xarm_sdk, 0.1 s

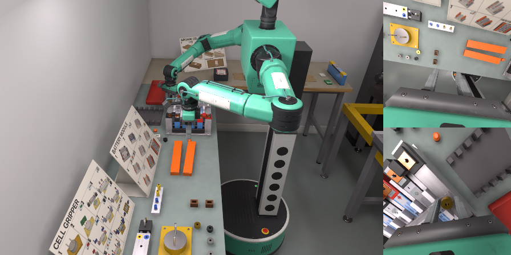R 555 -215 137, 1 0 -100, 85 -52 1, 36. L 411 457 356, 0 0 -100, 1 -100 0, 41. Base. Camera 373 1484 1056, 2 -84 -55, -100 -3 1
right.set_servo_cartesian([555.1, -215.0, 136.8, 179.7, -0.5, 58.5])
right.set_gripper_position(278)
left.set_servo_cartesian([411.3, 457.4, 355.7, 179.9, -0.1, 0.6])
left.set_gripper_position(318)
base.move(0.0, 0.0, 0.0)

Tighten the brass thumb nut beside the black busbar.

right.set_servo_cartesian([555.6, -215.5, 137.1, 179.4, 0.0, 85.5])
left.set_servo_cartesian([411.3, 457.4, 355.8, 180.0, -0.1, 0.6])
